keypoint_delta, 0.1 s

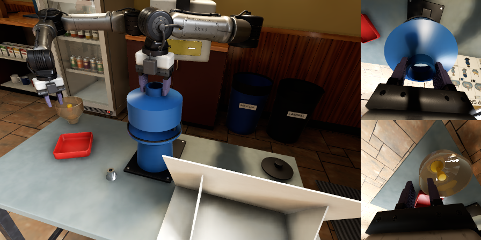R -492 433 762, 1 100 0, 77 0 64, 30. L -58 257 567, 0 100 0, 97 0 -26, 57. Camera 552, 3 54 84, 100 -6 0

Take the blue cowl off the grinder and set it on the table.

R519459490496500505501500498 L500455499491500503512500497
